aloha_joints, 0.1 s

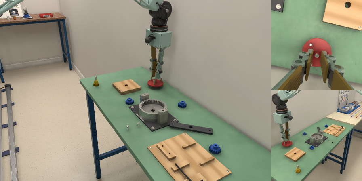R joints 1 58 66 0 57 2, 1013 -20 78, -2 0 -100, 5 100 0, 22. Torso joints 155. Base. Camera 256 -855 575, 52 71 -47, 80 -59 0
[0.020, 1.009, 1.151, 0.001, 1.002, 0.029, 0.12, 0.155, 0.000, 0.000, 0.000]

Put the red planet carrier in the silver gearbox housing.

[0.021, 1.014, 1.170, 0.003, 0.966, 0.028, 0.12, 0.155, 0.000, 0.000, 0.000]
